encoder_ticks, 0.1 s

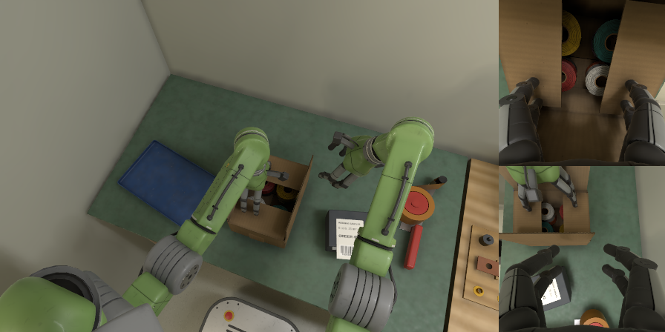R joints 1 13 84 15 79 -135 58, 596 -88 1100, 7 47 -88, 100 0 8, 66, tips 19 -41 147, 18 41 147, -18 41 147, -18 -41 147. L joints -13 -12 86 33 50 -135 69, 511 100 972, 1 0 -100, -99 -11 -1, 126, tips 18 73 147, 18 -73 146, -18 -73 147, -18 73 146. Torso joints 762. Base. Camera 183 -72 1901, 38 21 -90, 37 -93 -6
2058,2199,2999,2224,2952,515,2709,66,19,-41,147,18,41,147,-18,41,147,-18,-41,147,1901,1908,3026,2423,2618,513,2838,126,18,73,147,18,-73,146,-18,-73,147,-18,73,146,762,0,0,2048

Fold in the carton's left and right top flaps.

2063,2188,2997,2226,2958,523,2701,66,19,-41,147,18,41,147,-18,41,147,-18,-41,147,1901,1905,3020,2427,2615,518,2832,126,18,74,147,18,-73,146,-18,-73,147,-18,74,146,762,0,0,2048
